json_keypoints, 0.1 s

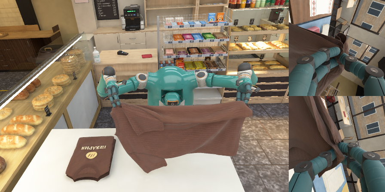R 591 -317 1364, 89 30 -35, 42 -20 89, 0, tips 0 -6 146, 12 9 148, -12 6 147. L 597 300 1363, 90 -28 -34, 40 19 89, 0, tips 0 11 145, 12 -3 146, -12 -3 148. Base. Camera 1369 -116 1910, -84 -6 -54, -4 100 -5
{"right": {"points": [484.6, -352.7, 1406.3, 587.0, -314.9, 1355.6, 595.4, -318.9, 1373.3], "thumb": [0.0, -6.3, 145.9], "index": [11.5, 8.8, 147.8], "middle": [-11.5, 6.5, 146.6]}, "left": {"points": [489.5, 333.7, 1404.2, 601.1, 301.8, 1371.9, 593.0, 297.9, 1354.1], "thumb": [0.0, 10.7, 145.4], "index": [11.5, -2.7, 146.0], "middle": [-11.5, -2.7, 147.8]}, "base": [0.0, 0.0, 0.000]}

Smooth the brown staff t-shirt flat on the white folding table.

{"right": {"points": [513.3, -351.8, 1403.7, 617.3, -314.8, 1355.5, 625.3, -319.0, 1373.9], "thumb": [0.0, 22.6, 127.5], "index": [11.5, -16.5, 134.7], "middle": [-11.5, -16.5, 135.0]}, "left": {"points": [517.3, 333.8, 1401.6, 630.0, 303.0, 1372.3, 622.4, 299.0, 1354.2], "thumb": [0.0, -2.6, 139.2], "index": [11.5, 6.1, 142.0], "middle": [-11.5, 10.2, 140.8]}, "base": [-0.1, -0.2, 0.000]}
